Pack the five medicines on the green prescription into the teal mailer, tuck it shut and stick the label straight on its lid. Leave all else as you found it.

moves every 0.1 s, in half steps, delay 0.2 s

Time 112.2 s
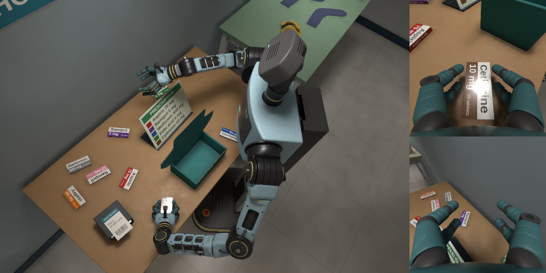C561 R462751448411543488484494599064t519460631i519540631m481541631r481459631e574747493 L493819330501562579600500498043t519530631i519471631m481463631r481537631e561750283

R520494582499484484500 L504450502i500492501r500499500e510476472
R529500606501478480500 L508430506500502500500t500507501
R533512613501476483500e551370567 L521418514501508501500i500495501m500502501r500498501
R535528609501476486500e549406539 L541414524501516501500
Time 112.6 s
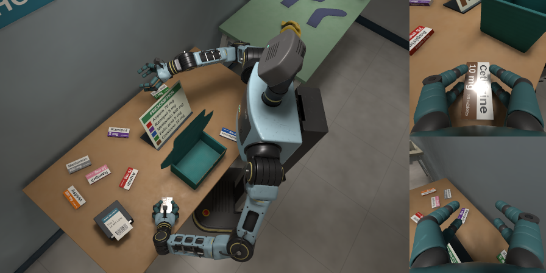C561 R464751458415549483477495597062t519461631i519539631m481539631r481461631e579733505 L494814330501562579600500498042t519530630i519472630m481467631r481533631e563747279

R532548601500478492500e543452515 L559418538503524503500m500503500r500497500
R525564596502480496500e533488500 L576428550503532503500
R522580589500480497500 L584438562503538503500
R519594580499478499500 L586444570501540504500m500503499r500497499
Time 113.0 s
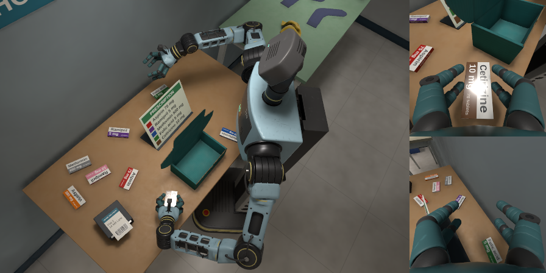C561 R470759479423556469461497592063t519460631i519540631m481540631r481460631e587721509 L503798336510562578599502486046t519531631i519469631m481467632r481533632e567740273

R522604569497474500500 L586452576500538506500m500504499r500496499
R526608555497468500500 L587464580498534507500
R529608544499464499500 L580474587497530506500r500496500
R531608537500464500500 L569484597496526501500
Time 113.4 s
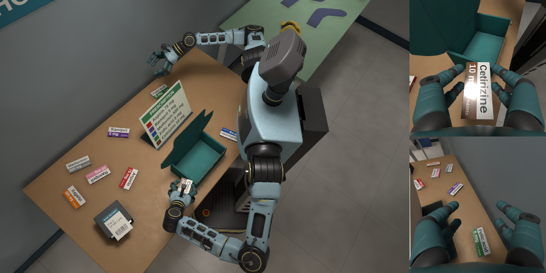C561 R473774491428556459450499587063t519460631i519540631m481540631r481460631e587731505 L516790347524563574594505466046t519531631i519469631m481468631r481532631e568737270

R527602530500470500500 L550486608494524497500
R520594522501478499500 L533486616494526497500
R514570512501486499500 L522492618493526498500r500495499
R508540506 L517504617493524498500m500505500
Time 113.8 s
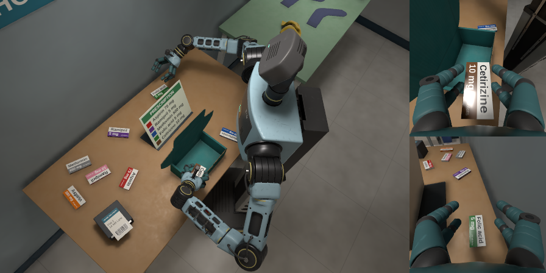C561 R478793497438555444433500575063t519460631i519540631m481540631r481460631e579741499 L528787365535565567587504452046t519531631i519469631m481468631r481533631e563746278

L520520601494520500500
L523536579496514501500
L520538549499508501500
L513524523m500505499r500495499
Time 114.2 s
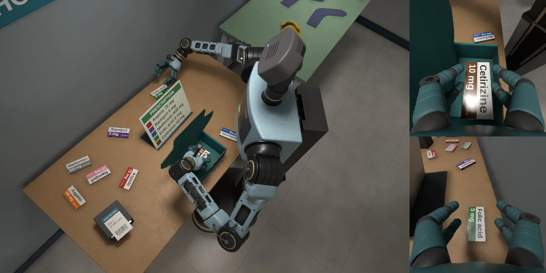C561 R479800499441556442430500571063t519460631i519540631m481540631r481460631e576743498 L531789385545568559579500439046t519531631i519469631m481468631r481532631e554756294

hold
L501502499m500506499
hold
hold
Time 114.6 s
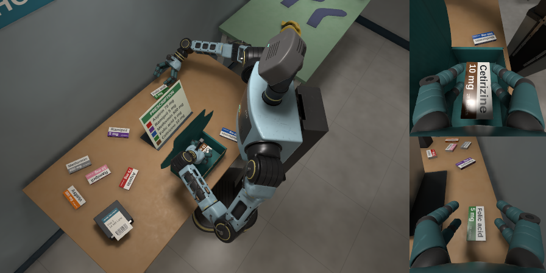C561 R479800499441556442430500572063t519460631i519540631m481540631r481460631e576742498 L533793390546568557578500437046t519531631i519469631m481468631r481532631e553757296

Lm500506499
Lr500494500
R502496496 L502498496
L503498494
R502498496 Lm500506499
hold
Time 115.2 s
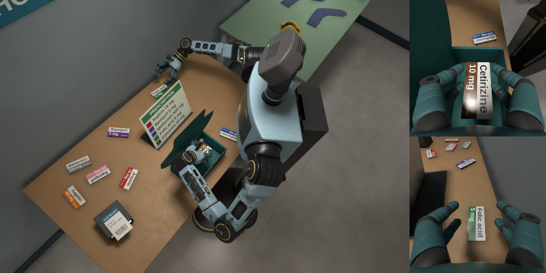C561 R479800498441556442430500572063t519460631i519540631m481540631r481460631e576742498 L533793389546568557578500438046t519531631i519469631m481468631r481532631e554757296

Lr500493499
hold
R500500497 L503504500
R498516491 L504524502
R494536484 L504550504r500493498
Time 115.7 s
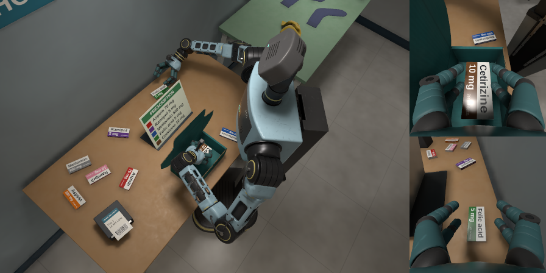C561 R479800498441556442430500572063t519460631i519540631m481540631r481460631e576743498 L533793389546568557578500438046t519531631i519469631m481468631r481532632e554757296

R488554478 L505574506m500507499
R486562475 L507588507
R488562478 L507586507
R492556483 L505576506499500501500r500493499
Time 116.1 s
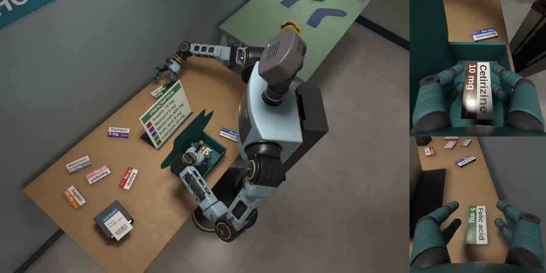C561 R477809495441556442430500571063t519460631i519540631m481540631r481460631e571747494 L534805391546568557578500437046t519531631i519469631m481468631r481532631e555759299

R495546488 L504560502
R496534493 L504546499
R497520494 L503526497
hold
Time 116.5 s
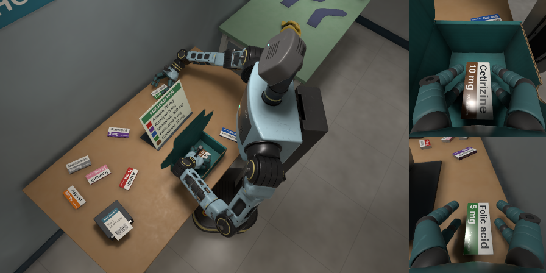C561 R476817493441556442430500572063t519460631i519540631m481540631r481460631e565750490 L534816392546568557578500437046t519531631i519469631m481468631r481532631e556761303

hold
hold
Rt500505500i500495500m500495500r500505500 Lt500506500i500493500m500501499r500499500
Lt500509500i500491500m500497499r500503500
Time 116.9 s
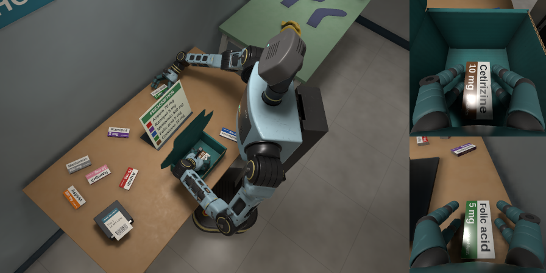C561 R475819493441556442430500572063t519460631i519540631m481540631r481460631e564750489 L534818391546568557578500437046t519531631i519469631m481468631r481532631e556761303

Rt500505500 Lm500496499r500504500
Rt500505500i500495500m500495500r500505500 Lm500496500r500505500
Rt500502500i500497500m500497500r500503500 Lm500495500r500505500
Rt500505499i500492499m500492499r500508499 Lm500496501r500505500
